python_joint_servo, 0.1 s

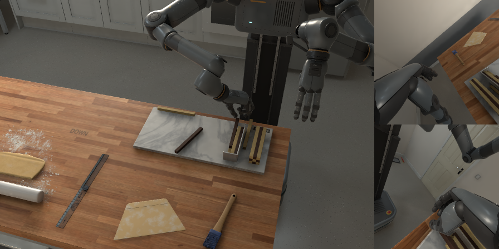R joints 52 55 -57 107 114 -66 -65, 461 -46 960, -6 15 -99, -41 90 16, 19, tips 17 29 124, 25 65 125, 6 64 124, -13 41 66. L joints 52 49 -31 115 47 -98 53, 605 155 1171, 0 0 -100, -100 0 0, 96, tips 17 13 122, 29 -106 123, 6 -107 125, -18 -107 121. Torso joints 718. Base. Camera 1592 79 1979, -69 -20 -69, -27 96 -2
right.servo_j([0.906, 0.960, -0.994, 1.869, 1.984, -1.155, -1.142])
right.gripper.move(0.019)
right.move_thumb(0.017, 0.029, 0.124)
right.move_index(0.025, 0.065, 0.125)
right.move_middle(0.006, 0.064, 0.124)
right.move_ring(-0.013, 0.041, 0.066)
left.servo_j([0.907, 0.863, -0.541, 2.012, 0.816, -1.710, 0.932])
left.gripper.move(0.096)
left.move_thumb(0.017, 0.013, 0.122)
left.move_index(0.029, -0.106, 0.123)
left.move_middle(0.006, -0.107, 0.125)
left.move_ring(-0.018, -0.107, 0.121)
torso.move(0.718)
base.move(0.000, 0.000, 0.000)

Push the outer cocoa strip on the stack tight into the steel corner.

right.servo_j([0.913, 0.911, -0.983, 1.806, 2.031, -1.219, -1.217])
right.move_index(0.026, 0.065, 0.125)
right.move_ring(-0.013, 0.040, 0.066)
left.servo_j([0.908, 0.863, -0.541, 2.013, 0.816, -1.710, 0.933])
